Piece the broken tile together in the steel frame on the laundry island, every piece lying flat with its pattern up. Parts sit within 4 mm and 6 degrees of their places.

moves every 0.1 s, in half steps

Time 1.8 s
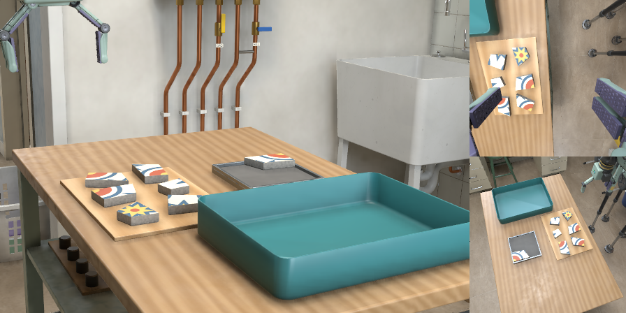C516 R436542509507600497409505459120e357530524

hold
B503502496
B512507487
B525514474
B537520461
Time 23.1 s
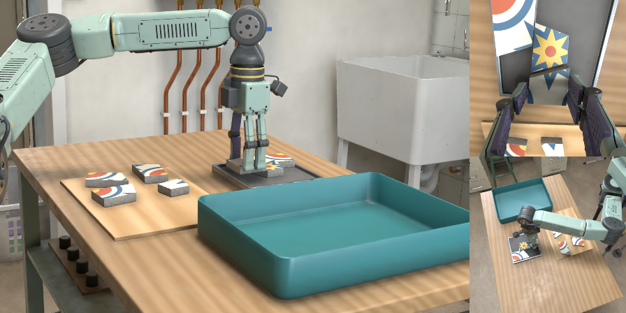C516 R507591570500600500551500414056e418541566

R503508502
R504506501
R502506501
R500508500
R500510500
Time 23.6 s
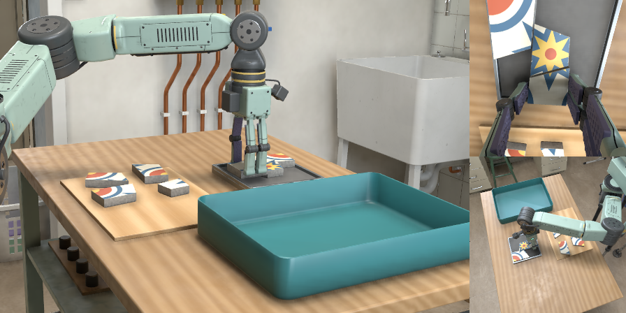C516 R508593570500600500551500414056e418542567

R500508500
R497506500
hold
hold
hold
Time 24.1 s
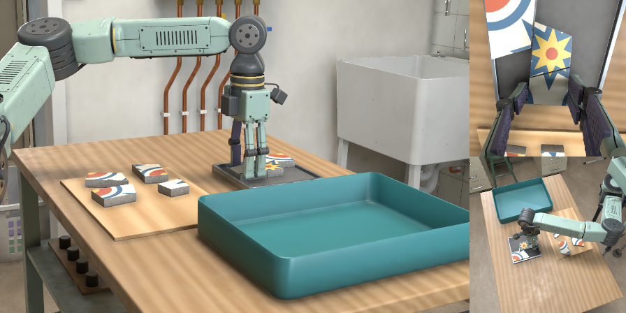C516 R508595570500600500551500414056e418543567

R500500500500500500510
R500500500500500500509
hold
hold
R500498500
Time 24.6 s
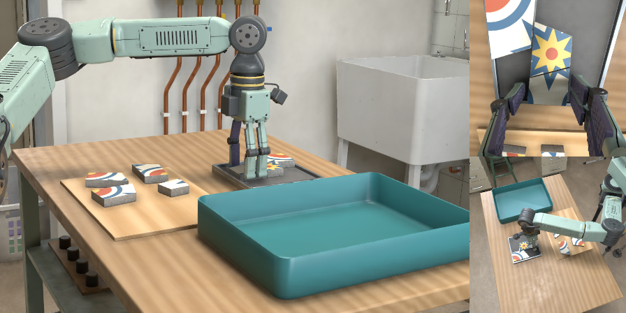C516 R508595570500600500551500414065e418543567

R500490500
R498480499
R490474497500502500500
R478472496500506500500
R456474492500512500500
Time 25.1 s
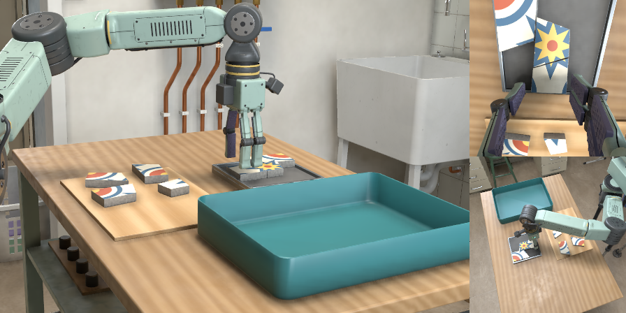C516 R504589569500600500549500413065e416540566

R434478485500516500490
R416484482499520502500
R404486480499524502500
R400490480499526502500
R398496478499526502500
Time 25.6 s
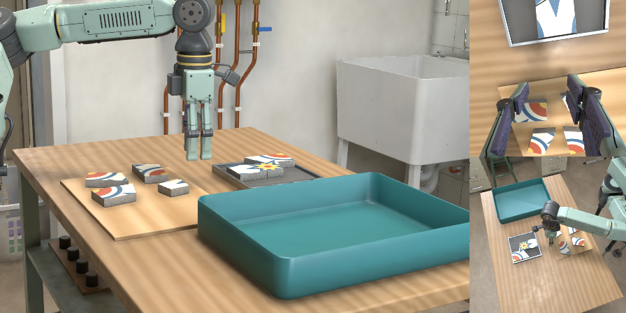C516 R481585564501600501530501405055e394539565

R398502478499526502500
R398506478499524502500
R400510480499524502500
R400514480499524502500
R410514480499524502500
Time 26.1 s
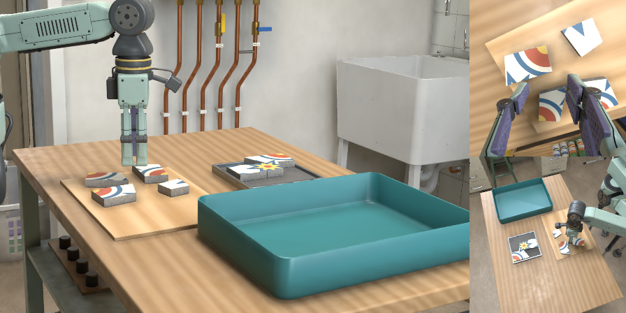C516 R455587558501600501508501400055e369545560

R422514484499520502500e429524468
R444512488498514503500e446504469
R466508492498508503500e467490475
R485506496499504502500e484490485
R496502499e495498496
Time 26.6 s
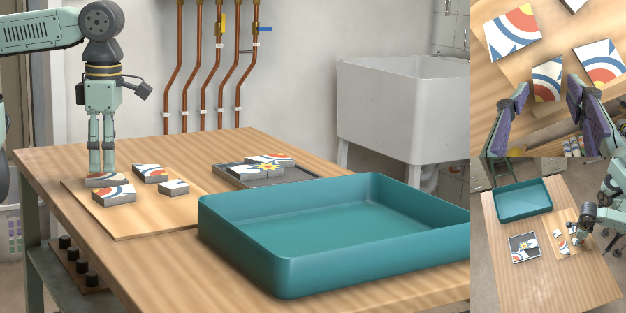C516 R444590556500600500498500400055e356547553

Re500500500
hold
R502502501
R500512503
R500522503500502500500
R499524502
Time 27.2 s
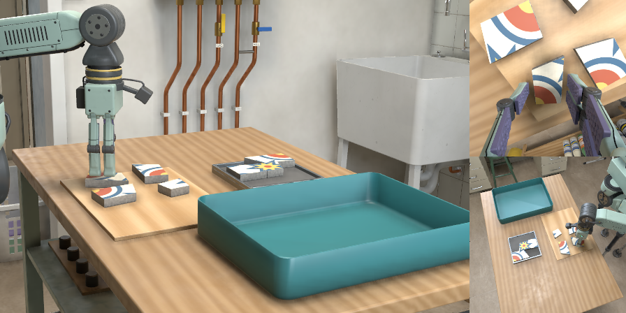C516 R444592556500600500498500400055e356548553

R500520500
R500512500
R500506500
R500502500
hold
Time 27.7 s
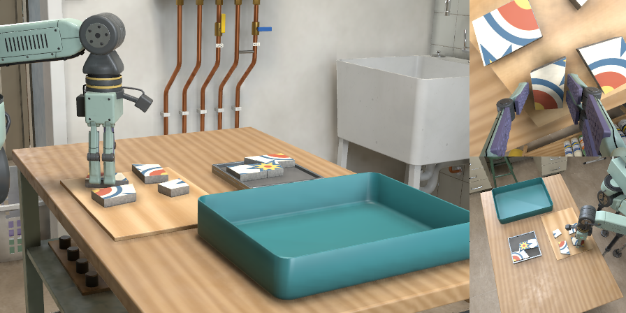C516 R444595556500600500498500400055e355550554

R500500500498500499484
hold
R500500500500500500500
hold
hold
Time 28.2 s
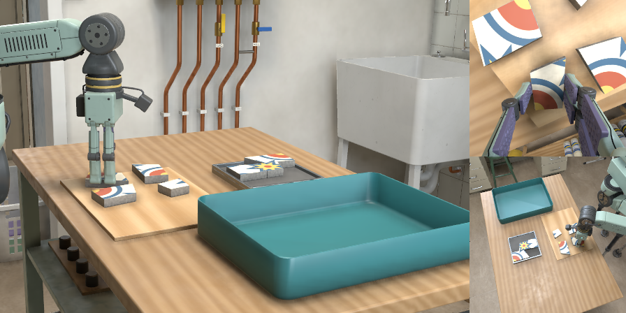C516 R444595556500600500498500400046e355550553

hold
hold
R500500500500500500490
hold
hold
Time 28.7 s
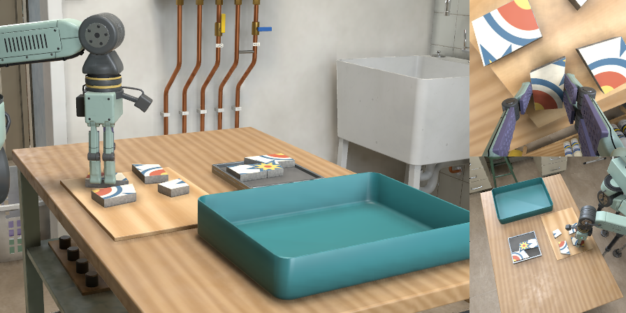C516 R444595556500600500497500400045e355550553

hold
hold
R500494500
R500486500
R500474500
R502466501
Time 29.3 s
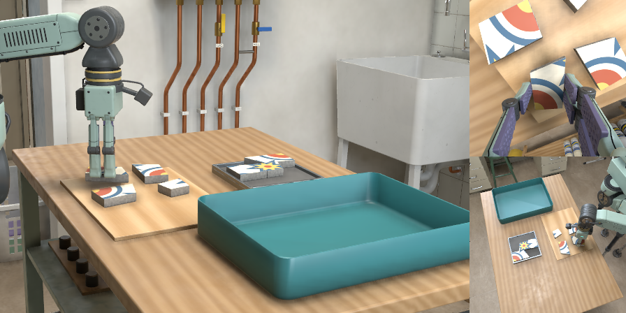C516 R444591556500600500497500400045e355549553

R509466504500498500500
R523470510500496500500
R544476518500492500500
R562480527500488500500
R577484534500484500500
